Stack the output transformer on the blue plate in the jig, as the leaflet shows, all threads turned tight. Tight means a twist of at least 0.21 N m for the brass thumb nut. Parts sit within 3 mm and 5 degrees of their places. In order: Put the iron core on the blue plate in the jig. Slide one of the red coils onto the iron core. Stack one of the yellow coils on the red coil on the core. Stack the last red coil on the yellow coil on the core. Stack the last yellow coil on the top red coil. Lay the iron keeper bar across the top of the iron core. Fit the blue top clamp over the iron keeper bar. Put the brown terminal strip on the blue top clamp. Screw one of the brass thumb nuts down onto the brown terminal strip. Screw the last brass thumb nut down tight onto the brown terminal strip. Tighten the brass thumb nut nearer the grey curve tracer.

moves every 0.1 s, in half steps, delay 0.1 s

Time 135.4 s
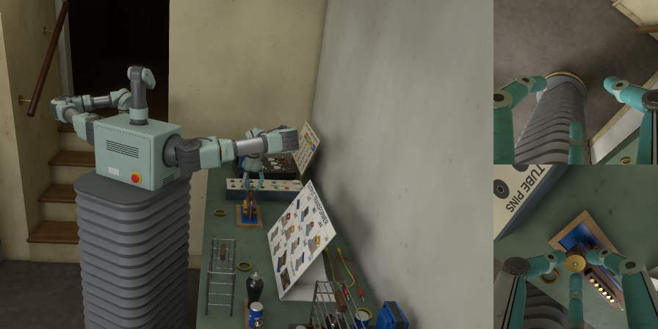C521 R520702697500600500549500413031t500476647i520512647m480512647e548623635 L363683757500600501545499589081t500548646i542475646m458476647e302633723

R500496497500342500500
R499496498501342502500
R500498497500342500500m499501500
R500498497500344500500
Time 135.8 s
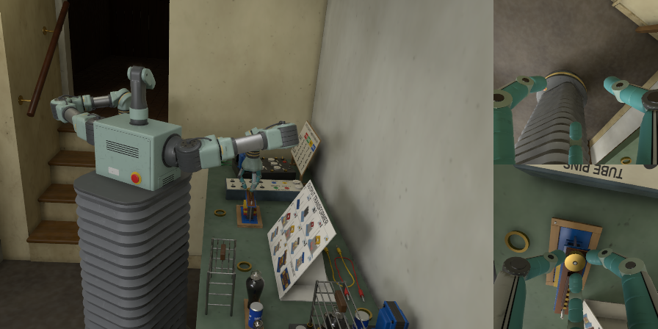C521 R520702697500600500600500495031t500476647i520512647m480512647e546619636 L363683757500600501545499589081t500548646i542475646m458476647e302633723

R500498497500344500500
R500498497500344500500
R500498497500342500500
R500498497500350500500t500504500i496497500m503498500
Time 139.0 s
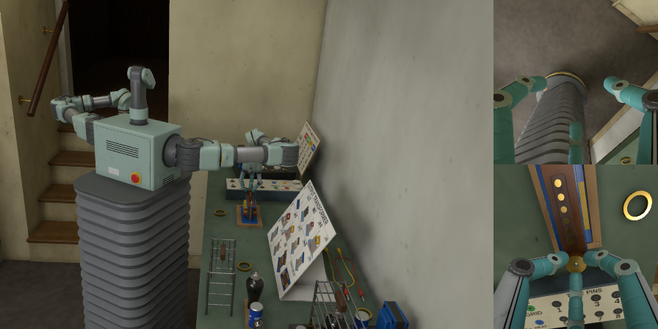C521 R520703697500600500432500573023t500481647i517510647m483510646e549637633 L363683757500600501545499589081t500548646i542475646m458476647e302633723

R500494497t500498500i502501500m498501500
R500492497t500497500i502502500m497501500
Rt500497500m497502500
Ri501501500m498501500
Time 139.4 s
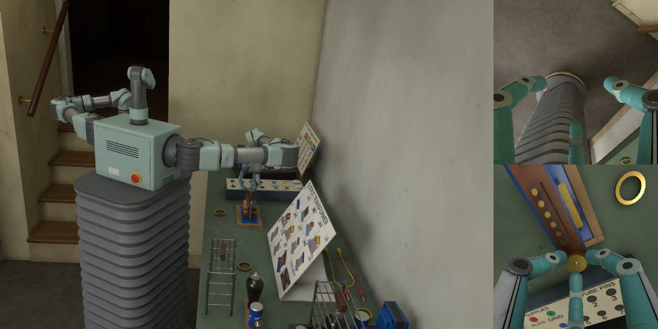C521 R520703697500600500439500579028t500478647i519511648m481511646e549637633 L363683757500600501545499589081t500548646i542475646m458476647e302633723

Ri502501499
hold
hold
hold
R500496497500450500500
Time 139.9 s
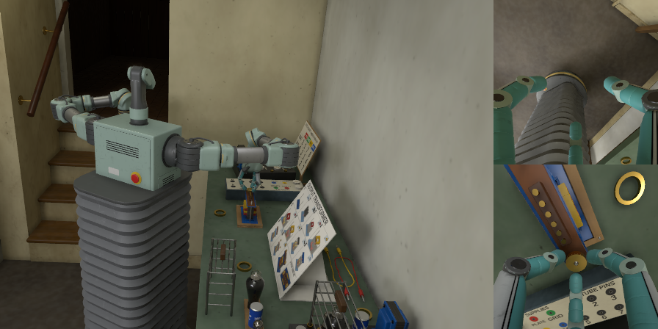C521 R520702697500600500439500579032t500476647i521512647m480512646e549637633 L363683757500600501545499589081t500548646i542475646m458476647e302633723

R500496497500400500500
R499496498500358500500i500499500
R499498498500346500500
R499498498500344500500
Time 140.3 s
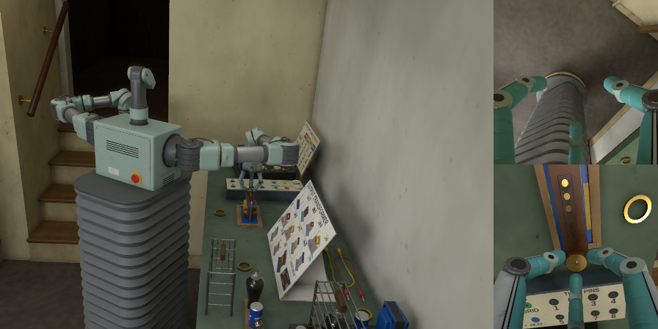C521 R520702697500600500407500537032t500476647i521512647m480512646e549633633 L363683757500600501545499589081t500548646i542475646m458476647e302633723

R500498497500344500500e496470508
R500498497500342500500
R500498497500342500500
R500498497501342502500
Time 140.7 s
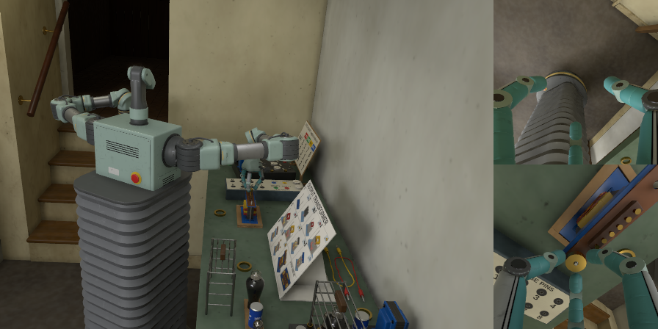C521 R520702697500600499413500451031t500476647i520512646m480512646e548629634 L363683757500600501545499589081t500548646i542475646m458476647e302633723

R500498497501342502500
R500498497501342502500
R500498497500342500500
R500498497500344500500e493474511
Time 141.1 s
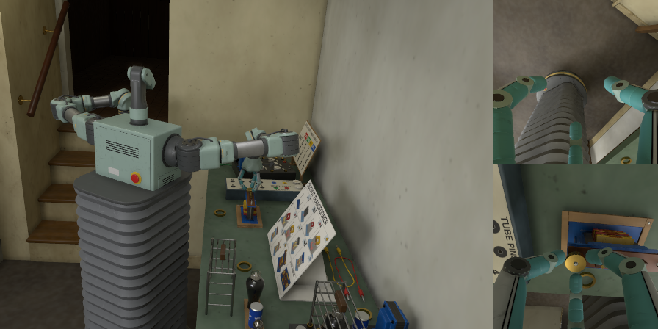C521 R520702697500600500484500401031t500476647i521512647m480512646e548625635 L363683757500600501545499589081t500548646i542475646m458476647e302633723

R500496497500344500500
R500496497501344502500
R500498497501342502500
R500498497501342502500
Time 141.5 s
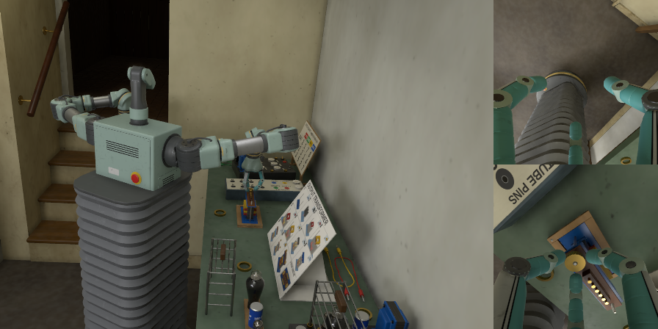C521 R520702697500600500567500426031t500476647i521512647m480512646e547621635 L363683757500600501545499589081t500548646i542475646m458476647e302633723

R500498497500342500500
R500498497500342500500
R500498497500342500500
R500498497500344500500e494480508
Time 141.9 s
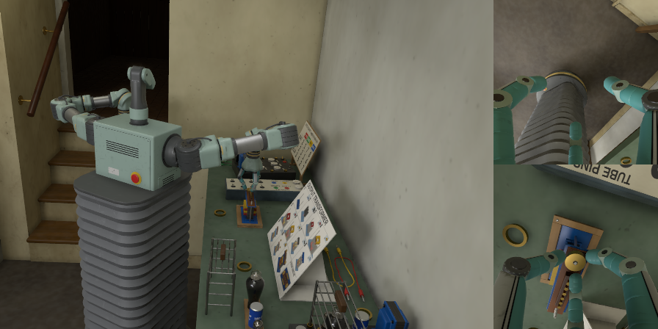C521 R520702697500600500600500495031t500476647i521512647m480512646e547619636 L363683757500600501545499589081t500548646i542475646m458476647e302633723

R500498497500344500500
R500498497500344500500
R499498498501350502500t500505500i496498500m503498500
R499502498501392502500m504498500
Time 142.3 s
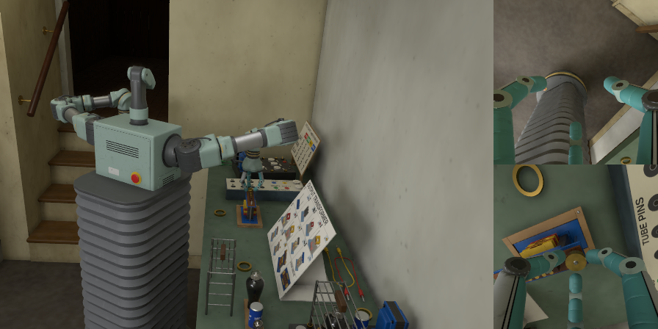C521 R520702697500600500558500581031t500477647i521511647m480512646e545615637 L363683757500600501545499589081t500548646i542475646m458476647e302633723

R500506497500448500500t500506500i495498500
R500506497500528500500t500501500i495498500m504498500
R502504499500594500500t500502499i499499499m501499499
R502504499500638500500t500505497i495497497m505497497e503516503
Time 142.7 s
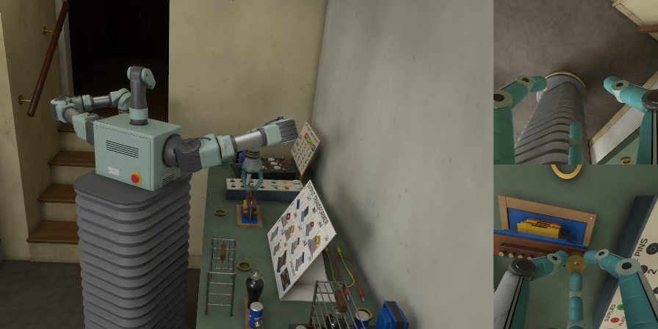C521 R520703697500600500536500593024t500480647i517510647m483510647e546616637 L363683756500600501545499589081t500548646i542475646m458476647e302633723

R500504497500654500500t500509496i491495495m509494496
R500502497500658500500t500511496i489495495m510493496
R500500497500660500500t500510496
R500502497500660500500m509493495
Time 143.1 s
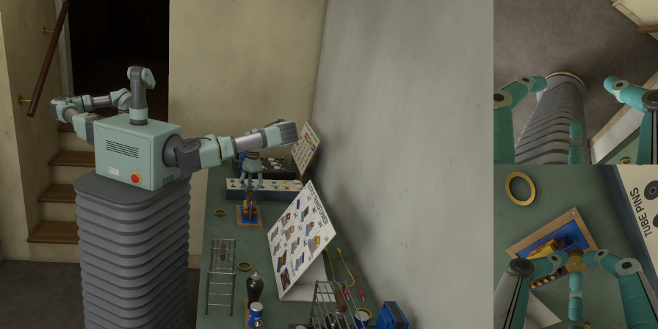C521 R520703697500600500594500535022t500481647i517509646m484510646e546619636 L363683756500600501545499589081t500548646i542475646m458476647e302633723

R503502497500662500500m510493495
R502502496500660500500
R502502496500660500500e503520500
R502502496500660500500
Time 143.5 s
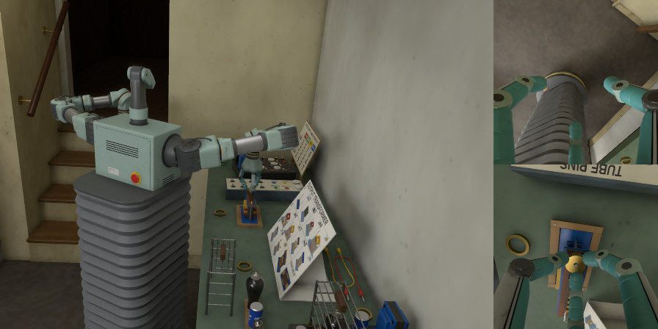C521 R520703697500600500586500449022t500482646i516509646m484510646e547622636 L363683757500600501545499589081t500548646i542475646m458476647e302633723

R502502496500660500500
R502502496500662500500
R502502496500662500500
R500502497500662500500
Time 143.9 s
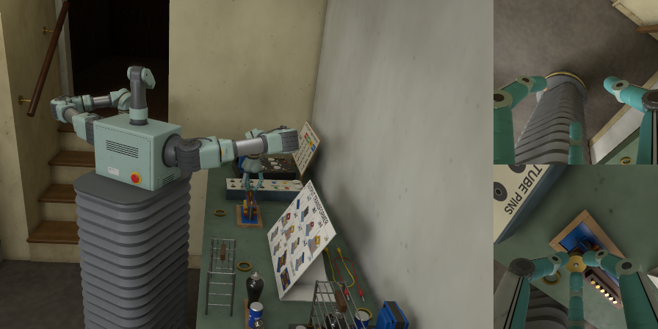C521 R520703697500600500513500401022t500482646i516509646m484510646e548625635 L363683757500600501545499589081t500548646i542475646m458476647e302633723

R500502497500660500500
R500502497500660500500
R500502497500660500500m509492495e501524502
R500502497500660500500
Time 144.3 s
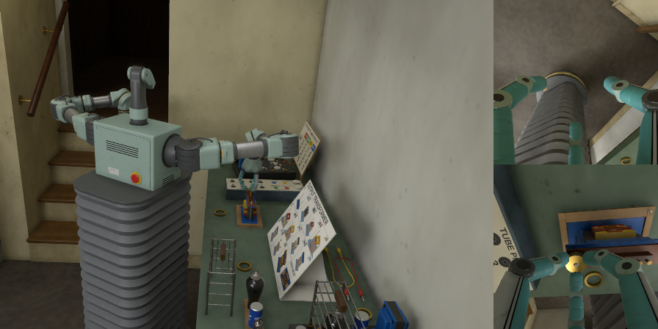C521 R520703697500600500439500420022t500482646i517509646m484510646e548629634 L363683756500600501545499589081t500548646i542475646m458476647e302633723

R500500497500660500500
R500502497500660500500
R500502497500660500500
R500502497500660500500
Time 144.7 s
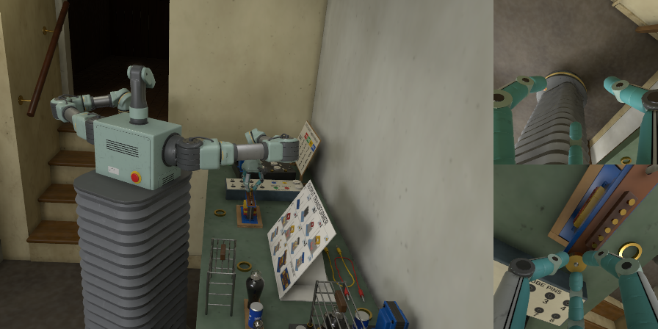C521 R520703697500600500400500509022t500482646i517509646m484510646e549634633 L363683756500600501545499589081t500548646i542475646m458476647e302633723

R500500497500652500500t500507498i492496497m506494497e500526500
R500500497500612500500t500502499i497499499m502498499
R500498497t500499500i501500500m499500500
R500496497t500498500i502501500m498501500
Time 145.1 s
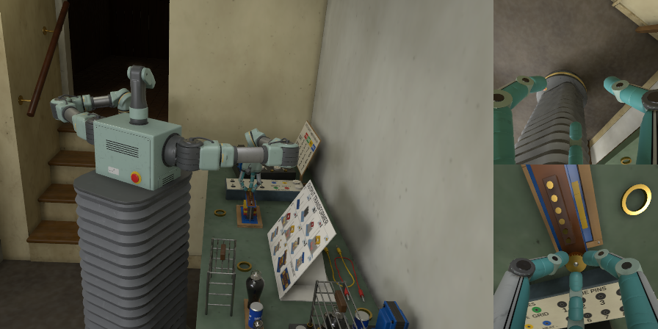C521 R520703697500600500434500575023t500480647i517509646m483510646e549637633 L363683756500600500545500589081t500548646i542475646m458476647e302633723

R500492497500500500500t500497500i503502500m497502500
R500494497500456500500
R500494497500410500500i501501500m499501500
R500496497500374500500t500499499i500501500m499500500
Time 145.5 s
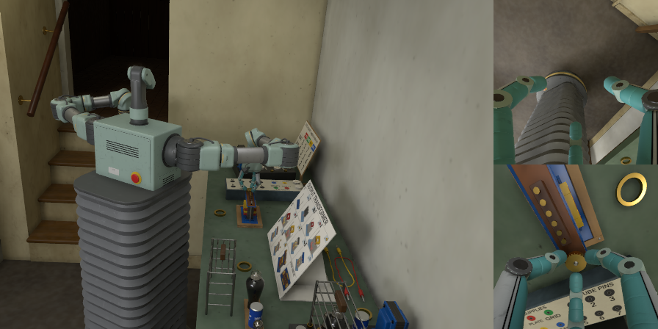C521 R520703697500600500429500571030t500477647i520511646m481512646e549636633 L363683757500600501545499589081t500548646i542475646m458476647e302633723

R500496497500358500500i500501500
R500498497500354500500t500499500
R500498497500352500500
R500498497500354500500e495472512
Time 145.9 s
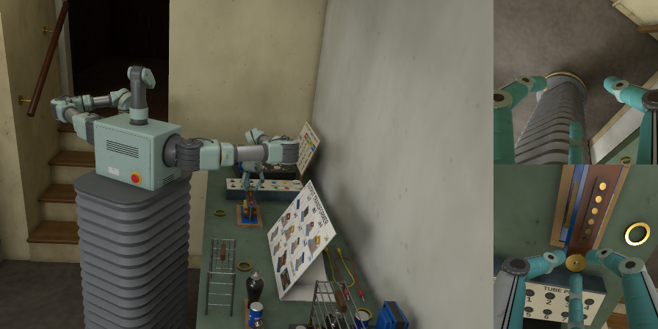C521 R520702697500600500401500510030t500477646i520512646m480512646e549633633 L363683757500600501545499589081t500548646i542475646m458476647e302633723

R500498497500354500500m499500501
R500496497500354500500
R500498497500352500500i502500501
R500498497500352500500
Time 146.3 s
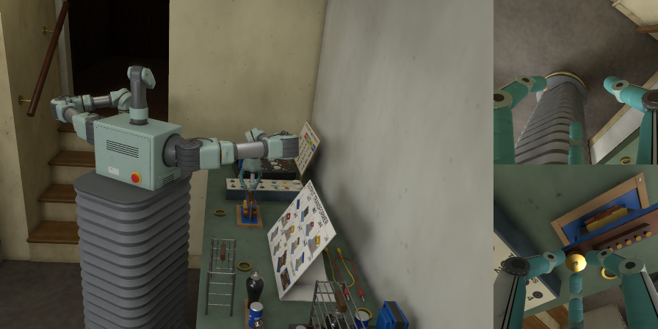C521 R520702697500600500433500426031t500476647i520512646m479512647e548628634 L363683757500600501545499589081t500548646i542475646m458476647e302633723

R499498498500352500500i501500500
R500498497500354500500
R500498497500354500500
R500498497500354500500
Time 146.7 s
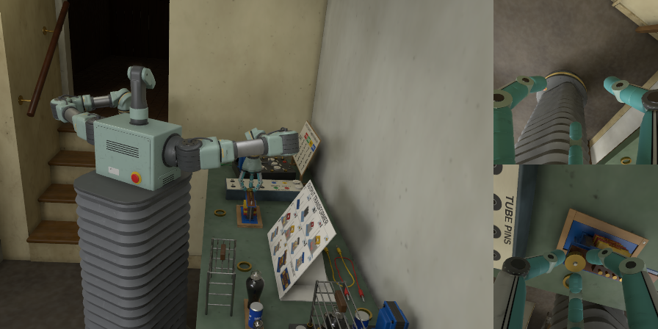C521 R520702697500600500511500401032t500476647i521512646m479512647e548624635 L363683757500600501545499589081t500548646i542475646m458476647e302633723

R500498497500352500500e494474508
R500498497500352500500
R500496497500352500500
R502496499500354500500m502503500
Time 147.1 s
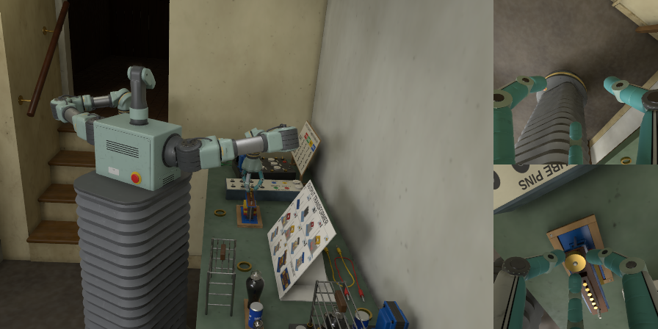C521 R520702697500600500581500441032t500476647i521512646m477508647e547621636 L363683757500600501545499589081t500548646i542475646m458476647e302633723

R503498497500360500500t500505500i497498500m508504500
R503504497500400500500i496498500m506500500
R502508496500444500500t500505500i496498500m505498500
R500506497t500501500i496498500m505497500
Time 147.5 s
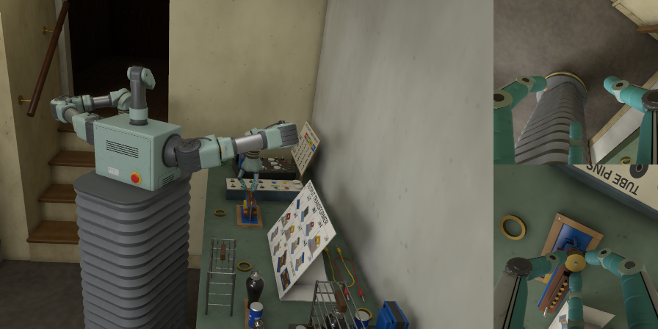C521 R520702697500600500600500505026t500479647i519511646m482510647e546619636 L363683757500600501545499589081t500548646i542475646m458476647e302633723

Ri498499500m500500499
Rt500505498i496498498m505497497
Rt500508497i492495496m509494495
Rt500511495i489493494m513493494
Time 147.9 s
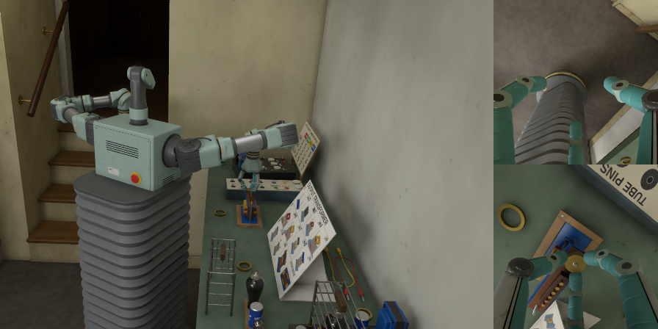C521 R520703697501600500599499514024t500480647i517510647m483510647e546619636 L363683757500600501545499589081t500548646i542475646m458476647e302633723

Rt500510496i490494495
R500500497500526500500
R500500497500570500500m511493494
R500500497500614500500m511492495
R500500497501640502500
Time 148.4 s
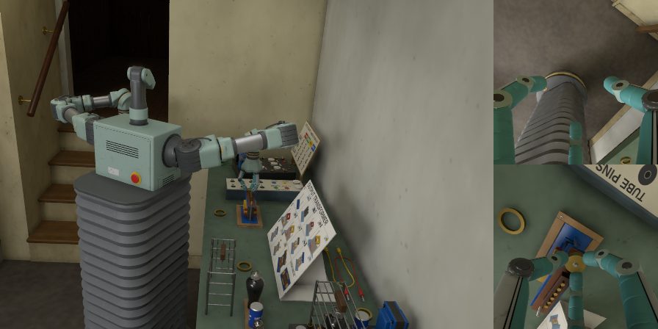C521 R520703697500600500600500494022t500481647i517509646m484510646e547620636 L363683757500600501545499589081t500548646i542475646m458476647e302633723

R500500497500648500500
R500500497500650500500e503520500
R502502499500650500500
R502502499502650499500
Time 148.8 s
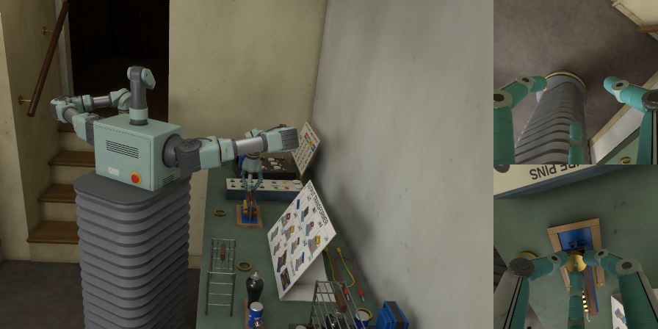C521 R520703697500600500564500423022t500481647i517509646m484510647e547623635 L363683756500600501545499589081t500548646i542475646m458476647e302633723

R502502499502650499500
R502502499500650500500
R502500499500650500500
R503500497500650500500e503522497
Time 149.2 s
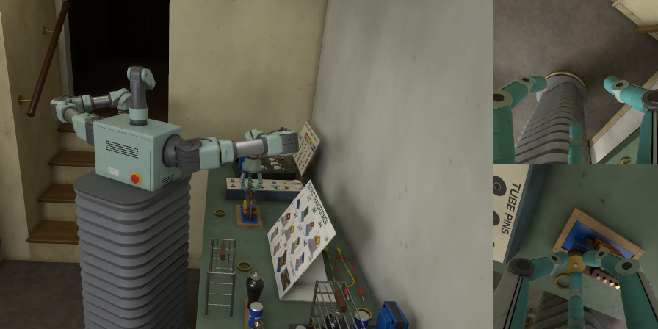C521 R520703697500600500486500401022t500481647i517510646m484510647e548627635 L363683756500600501545499589081t500548646i542475646m458476647e302633723

R500500497500650500500
R500500497500648500500
R500502497500648500500
R502502496500648500500i489495495m510491494
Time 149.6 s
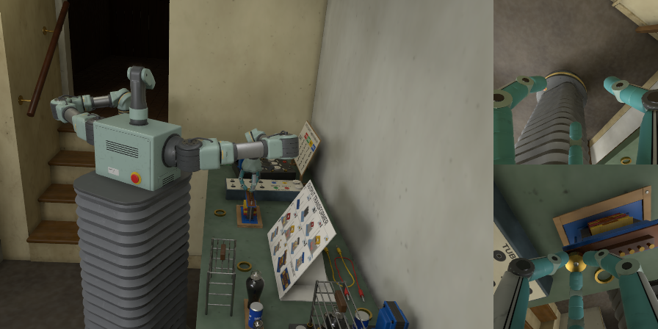C521 R520703697500600500417500444022t500481647i517509646m484510647e549631634 L363683757500600501545499589081t500548646i542475646m458476647e302633723

R502502496500650500500
R502500496500650500500e500522500
R502502496500650500500
R500502497499650498500
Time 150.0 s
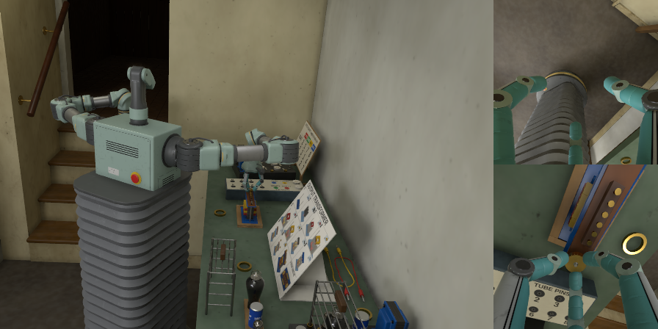C521 R520703697499600500403500524022t500481647i516510646m484509647e549634633 L363683757500600501545499589081t500548646i542475646m458476647e302633723

R500502497500626500500
R500500497500580500500
R502500496500538500500
hold
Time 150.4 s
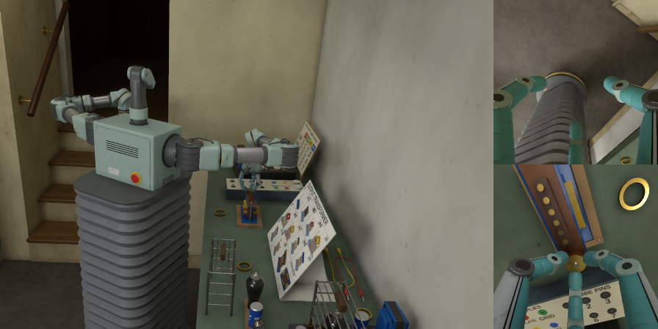C521 R520703697500600500437500577022t500481647i516510646m484509647e549637633 L363683756500600501545499589081t500548646i542475646m458476647e302633723

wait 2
Rt500507497i492496497m508494496
Rt500502499i497499499m503498499
Rt500499500i501500500m499500500
Rt500498500i502501500m498501500
Rt500497500i503501500m497501500
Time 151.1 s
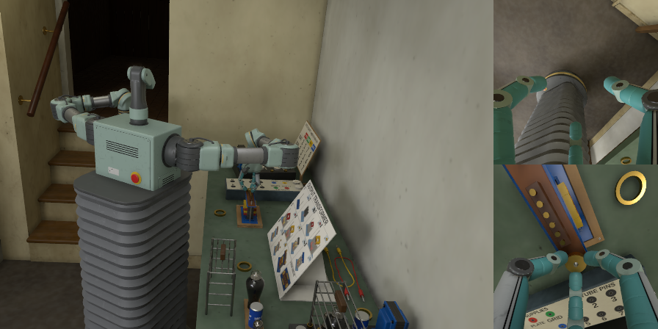C521 R520703697500600500439500579026t500479647i518511646m482510647e549637633 L363683757500600501545499589081t500548646i542475646m458476647e302633723

R500500497t500496500i503502500m497502500
hold
Ri501501500m498501500
R500494497t500497500i503501500m497502500
R503476497t500497500i503502500m496502500
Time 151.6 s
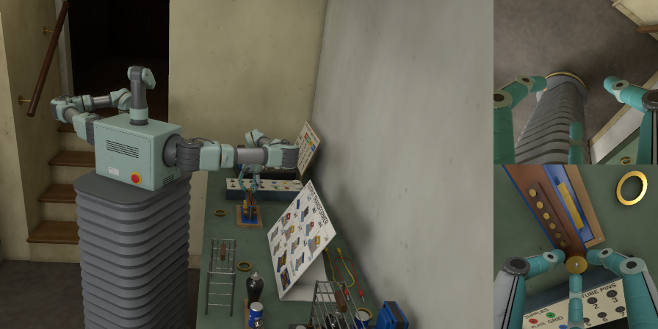C521 R520704697500600500439500579033t500475647i521512646m479512647e549638633 L363683757500600501545499589081t500548646i542475646m458476647e302633723

R509456495500498500500t500497500
R531444487500496500500
R556444477500494500500
R587452464500492500500i501500500
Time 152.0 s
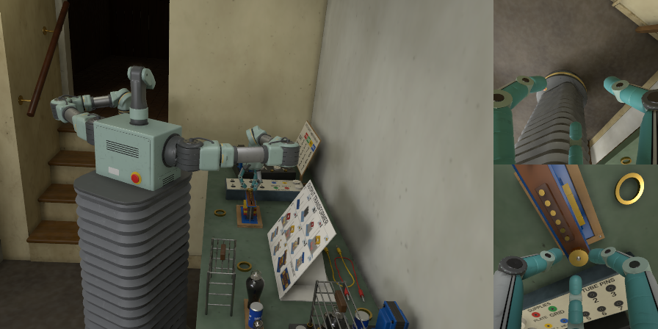C521 R523697696500600500438500579040t500472647i523514646m476514647e550633630 L363683757500600500545499589081t500548646i542475646m458476647e302633723

R611458455500490500500
R625464450500490500500
R630466449500488500500
R631466451500488500500
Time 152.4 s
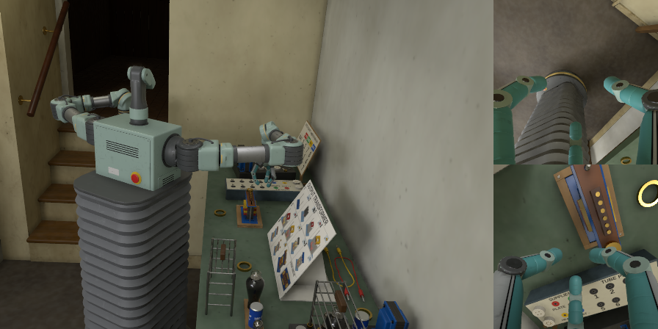C521 R538691690500600500435500576040t500472647i524514646m475514647e551630621 L363683756500600501545499589081t500548646i542475646m458476647e302633723

R631466451500488500500
R630466449502488499500
R630468449502488499500
R630466449500488497500
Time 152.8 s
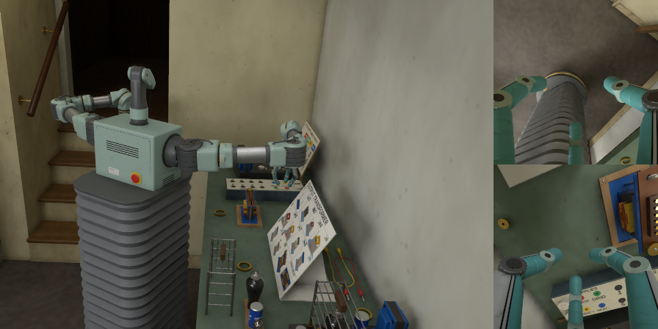C521 R560686683499600500430499571040t500472647i524514646m475514647e552628612 L363683756500600501545499589081t500548646i542475646m458476647e302633723

R630468449499488498500
R630470449499488498500
R628478451499488498500
R618498454500488497500
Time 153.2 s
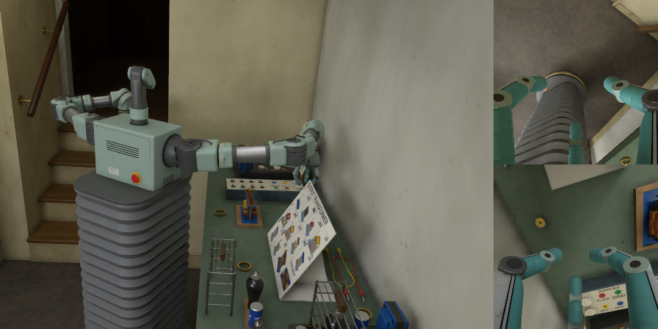C521 R584681673499600500425499566040t500472647i524514646m475514647e552625611 L363683756500600501545499589081t500548646i542475646m458476647e302633723

R605528460500490497500
R575568469500492497500
R549600480
R524624488
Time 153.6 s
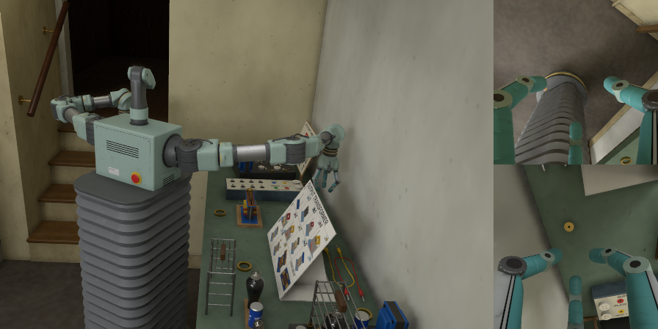C521 R600684667499600500421500562040t500472647i524514646m475514647e552627615 L363683756500600501545499589081t500548646i542475646m458476647e302633723

R509634495
R500632497500500500500
R496624498
R496600498
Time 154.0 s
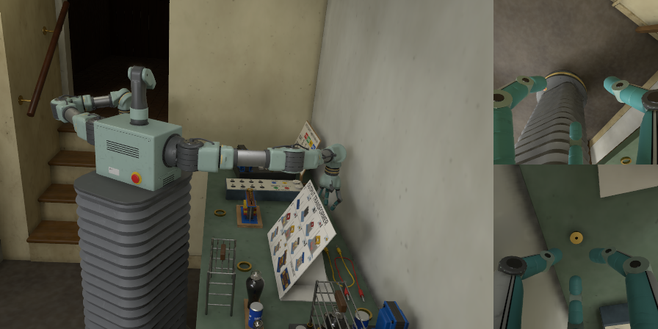C521 R603709666500600500421500561040t500472647i524514646m475514647e552640620 L363683756500600501545499589081t500548646i542475646m458476647e302633723

R497572497
R499540498
hold
hold
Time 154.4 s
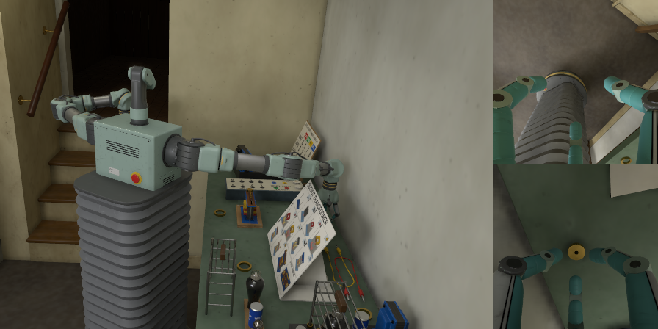C521 R603721666499600500421500561040t500472647i524514646m475514647e551646622 L363683756500600501545499589081t500548646i542475646m458476647e302633723

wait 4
R496496498
hold
hold
R496496498
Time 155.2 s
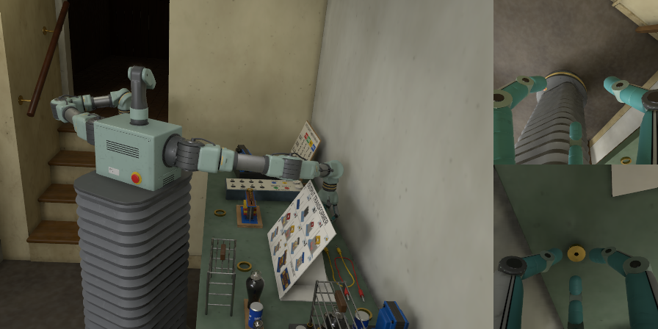C521 R603721666500600500421500561040t500472647i524514646m475514647e551645622 L363683756500600501545499589081t500548646i542475646m458476647e302633723

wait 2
R497496497
R497506497
R497522497
R496536498
R496542498502500499500
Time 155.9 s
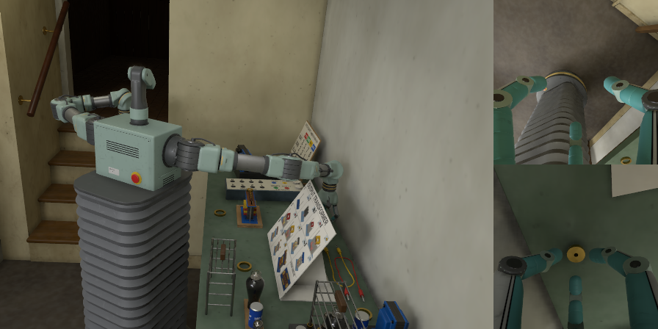C521 R603722666500600500421500561040t500472647i524514646m475514647e551646622 L363683756500600501545499589081t500548646i542475646m458476647e302633723

R496534498
R496520498
hold
hold
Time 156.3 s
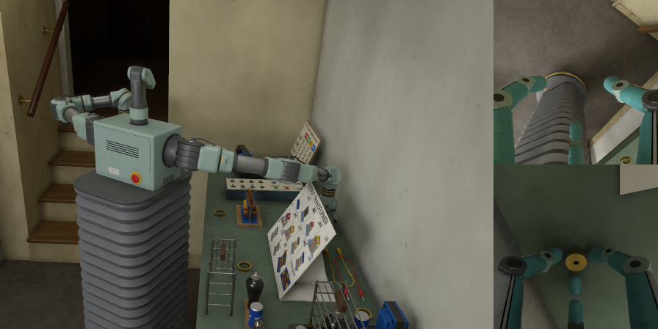C521 R603728667500600501421500561040t500472647i524514646m475514647e550650623 L363683757500600501545499589081t500548646i542475646m458476647e302633723

Rt500506499i496498500m506497499
hold
Rt500505500i496498500
Rt500504500i496497500m504498500
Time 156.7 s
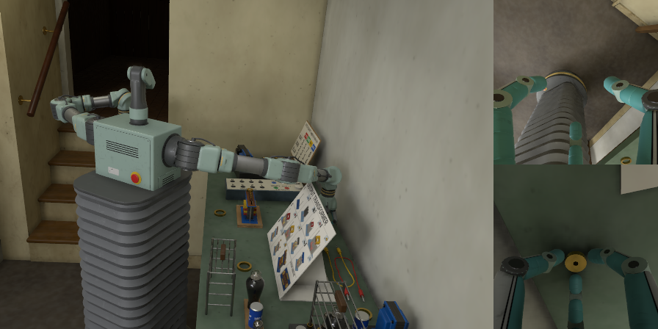C521 R603728667501600501421500561033t500476646i522513646m479512647e550650623 L363683757500600501545499589081t500548646i542475646m458476647e302633723

Rt500504500i496497500m504498500
Rt500505500i496497500m504498500
Rt500499500i501500500m504498500
Rt500501499i497498499m502499499
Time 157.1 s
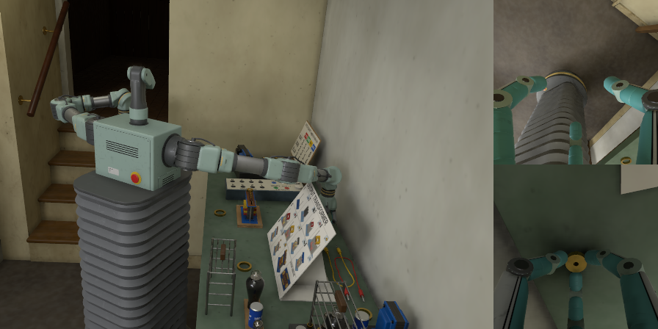C521 R603728667501600501421500561025t500480647i519511647m483510647e550650623 L363683757500600501545499589081t500548646i542475646m458476647e302633723

Rt500505498i493496497m506496497
Rt500507497i490495496m507496496
hold
hold
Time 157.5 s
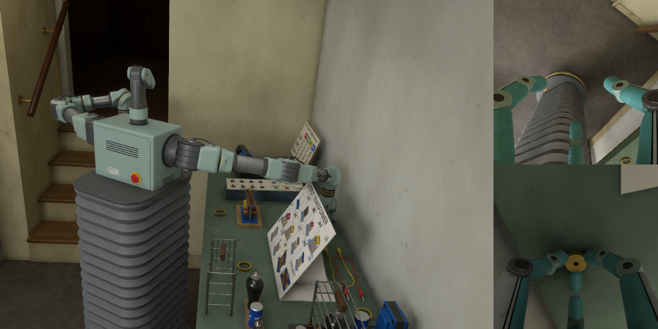C521 R603728667501600501421500561023t500480646i518511647m484509646e550650623 L363683757500600501545499589081t500548646i542475646m458476647e302633723

R495482494498498501500i493495496
R495458494498494501500
R492418494498486501500e511446478
R489386496500480500500
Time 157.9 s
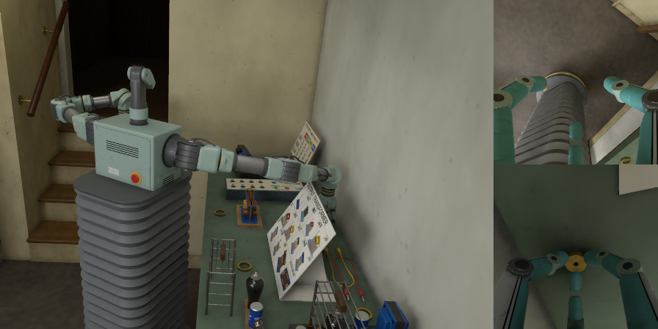C521 R602726666500600500420500560023t500481646i517511646m484509646e550648622 L363683757500600500545500589081t500548646i542475646m458476647e302633723

R482364497500472500500t500506498i492494497m508496497
R477356498500468500500t500507497i491494496m509496496
R476352499500464500500t500508497i490493495m510495495
R476352499500462500500
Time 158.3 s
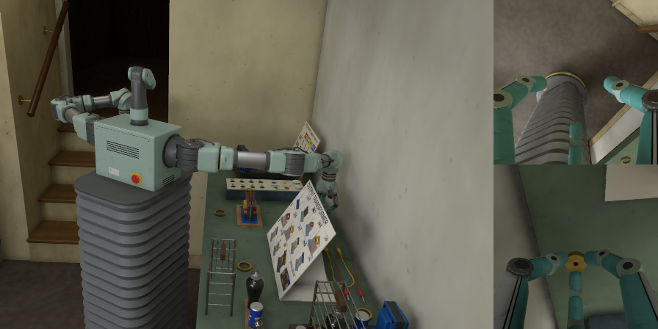C521 R600704666500600500411500547023t500480646i517510646m484509646e552633614 L363683756500600501545499589081t500548646i542475646m458476647e302633723

R477354498500462500500
R475356498498458501500
R466366497498442501500
R455382499498422501500
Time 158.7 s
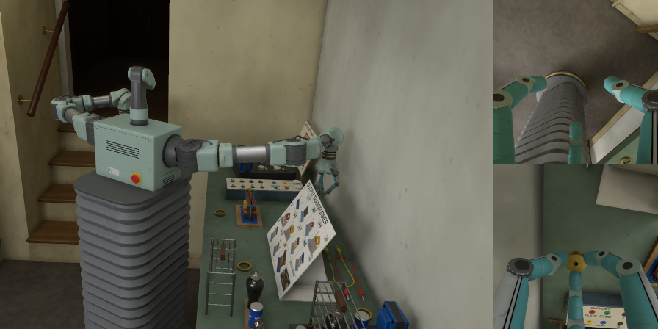C521 R597680666500600500403500525022t500481646i517510646m484509646e552622611 L363683756500600501545499589081t500548646i542475646m458476647e302633723

R443410498500402500500
R438440497500390500500
R435468497500384500500
R434490495500380500500
